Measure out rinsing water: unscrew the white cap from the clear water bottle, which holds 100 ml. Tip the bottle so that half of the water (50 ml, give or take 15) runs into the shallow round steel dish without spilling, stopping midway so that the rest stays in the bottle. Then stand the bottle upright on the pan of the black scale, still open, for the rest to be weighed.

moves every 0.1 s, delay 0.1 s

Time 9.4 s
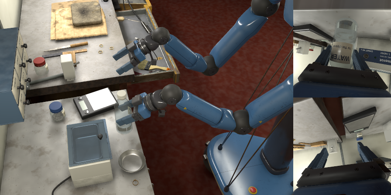C544 R461720520417552480522499402094e570740546 L468732456415553503496500400066e588737453

hold
hold
L500500500500500500495
hold
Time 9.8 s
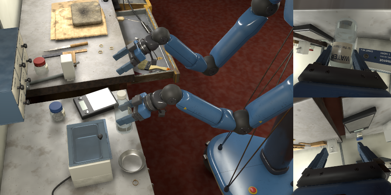C544 R461720520417552480522499402094e570740546 L468732456415553503496500400064e588737453

L500500500500500500505
hold
L500500500500500500505
R499501497495501497500 L500495500
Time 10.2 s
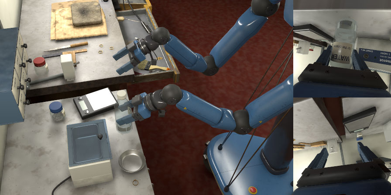C544 R461720520417552480522499402094e570740546 L468732456415553503496500400063e588737453

R498503493489503494500 L500490499
R496504487480507489500 L498487496497499500500
R495505481471511484500 L497488493492499500500
R495505479468513480500 L497492494488499499500
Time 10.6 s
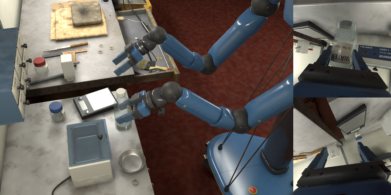C544 R459721516422557474513474404094e567738545 L467728455416554501497496400063e587736453

R497505478468514478500 L498497496486498499500
R498502478468515476500 L499499497485498499500
R500500479469515475500 L500500496484498499500
R501498480471516474500 L500500496484498499500
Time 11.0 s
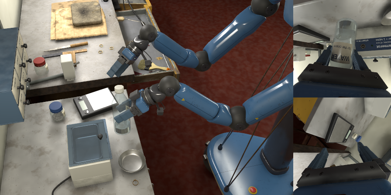C544 R458723507435565462482437424094e559732544 L466727453417554489499478402063e585734456

R502498480473517473500 L500499496484498500500
R503496480475517471500 L500499497484498500500
R504494481476517470500 L500501496484498499500
R505491483478518469500 L499500496484498499500
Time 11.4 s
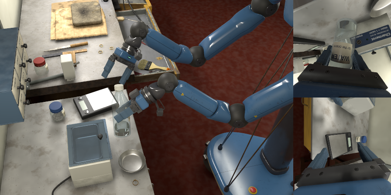C544 R459722497455571446433433468094e552724543 L466727451418550472501452412063e585734459

R506490483479518467500 L499500496484498499500
R507488483481517466500 L500500497484498499500
R508487484483517465500 L500500497485498499500
R508485486486517465500 L500500497486498500500
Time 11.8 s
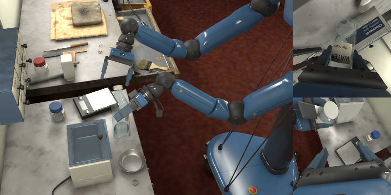C544 R462717490476571434404473506094e545715542 L465728450420543458502432427063e585734462

R509483486488517464500 L500500497488498500500
R509481486489517463500 L500500498492499500500
R508481487491516463500 L500499499495500500500
R506483488493514465500
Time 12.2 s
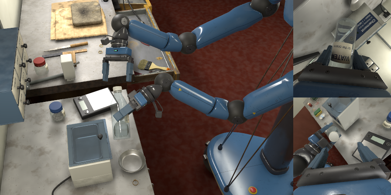C544 R465710484497567426410530531094e540705542 L465728448421536450503422438063e585734464

R504485489495512470500
R501491491498508480500
R498496493499504489500
R498499496499502495500
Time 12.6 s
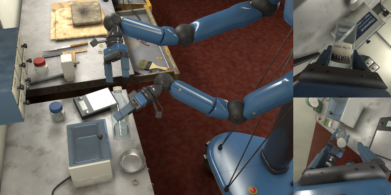C544 R466705479510561422434563541094e535694540 L465728448421536450503421439063e586734464

hold
hold
hold
hold
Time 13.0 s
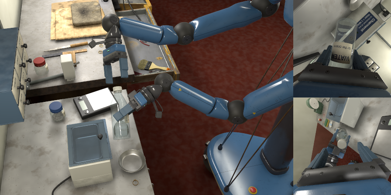C544 R466705478511560421436565541094e535692540 L465728448421536450503421439063e586734464

hold
R501499500
hold
hold
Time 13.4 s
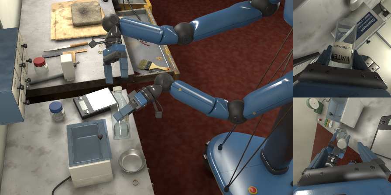C544 R466705478511561421436565541094e535692540 L465728448421536450503421439063e586734464

R501502496500500500492
R502506492
R503510487
R503512483
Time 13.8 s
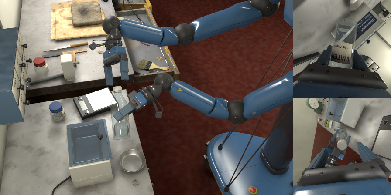C544 R466707476511561421436565541087e535692539 L465728448421536450503421439063e586734464

R502510486500500500492
R502507491
R501503497500500501492
hold
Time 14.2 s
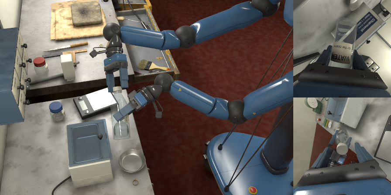C544 R467711471511561421436565541071e536693536 L465728448421536450503421439063e586734464

R500499500500500500492
hold
R501499500500500500492
hold
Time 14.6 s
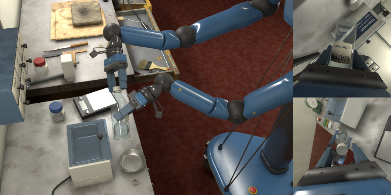C544 R467711471511561421436565541055e536693536 L465728448421536450503421439063e586734464

R501500500500500500492
hold
R500499500500500500492
R500499500
